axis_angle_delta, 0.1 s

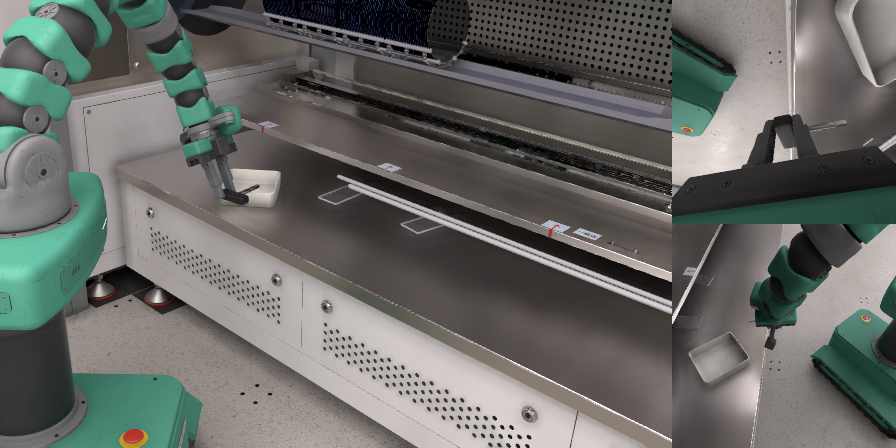R 300 460 481, 34 -26 -90, 59 81 -1, 25. Camera 474 -1099 1135, 4 91 -42, 100 -3 4

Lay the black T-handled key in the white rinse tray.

position: 0.9 6.3 0.1; rotation: 0.07 -0.02 1.00 4.9; gripper: 0.0
